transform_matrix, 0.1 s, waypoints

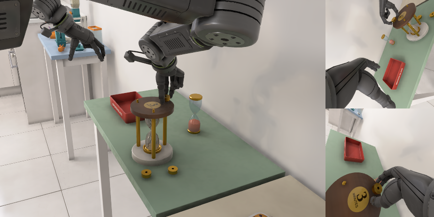R 479 -102 174, -1 -1 -100, 91 42 -2, 35, tips 12 15 104, 21 64 106, 5 63 105, -8 34 55, -18 32 50. L 431 209 230, 20 24 -95, -77 64 0, 81, tips 13 11 103, 20 -89 104, 5 -89 105, -8 -34 56, -18 -32 50. Base. Camera -127 -685 533, 65 63 -42, 70 -71 1
right matrix: -0.418 0.908 -0.014 0.479 0.908 0.418 -0.006 -0.102 0.001 -0.015 -1.000 0.174; gripper: 0.035; thumb: 0.012 0.015 0.104; index: 0.021 0.064 0.106; middle: 0.005 0.063 0.105; ring: -0.008 0.034 0.055; little: -0.018 0.032 0.050
left matrix: -0.609 -0.768 0.200 0.431 -0.729 0.641 0.239 0.209 -0.312 0.000 -0.950 0.230; gripper: 0.081; thumb: 0.013 0.011 0.103; index: 0.020 -0.089 0.104; middle: 0.005 -0.089 0.105; ring: -0.008 -0.034 0.056; little: -0.018 -0.032 0.050
base: 0.000 0.000 0.000

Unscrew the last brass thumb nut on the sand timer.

right matrix: -0.080 0.997 0.001 0.480 0.997 0.080 -0.004 -0.100 -0.004 0.001 -1.000 0.175; gripper: 0.036; thumb: 0.013 0.015 0.105; little: -0.017 0.032 0.048
left matrix: -0.607 -0.770 0.199 0.431 -0.733 0.638 0.236 0.210 -0.309 -0.003 -0.951 0.228; thumb: 0.013 0.010 0.103; index: 0.019 -0.089 0.104; ring: -0.008 -0.034 0.055; little: -0.017 -0.032 0.050
base: 0.001 0.000 0.000
